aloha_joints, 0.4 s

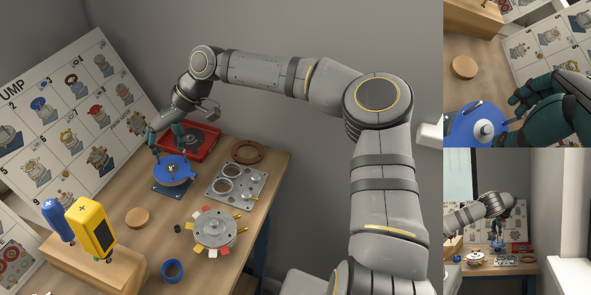R joints 84 67 78 81 -35 58 -54, 497 -234 115, -1 0 -100, 80 60 -1, 35, tips 12 16 106, 21 66 106, 5 61 106. Torso joints 573. Base. Camera 143 204 638, 33 -64 -69, -90 -43 -3
[1.465, 1.167, 1.353, 1.411, -0.619, 1.017, -0.946, 0.44, 0.012, 0.016, 0.106, 0.021, 0.066, 0.106, 0.005, 0.061, 0.106, 0.573, 0.000, 0.000, 0.000]

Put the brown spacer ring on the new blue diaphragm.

[1.465, 1.167, 1.353, 1.411, -0.619, 1.017, -0.946, 1.00, 0.012, -0.031, 0.089, 0.018, 0.110, 0.090, 0.003, 0.107, 0.094, 0.573, 0.000, 0.000, 0.000]
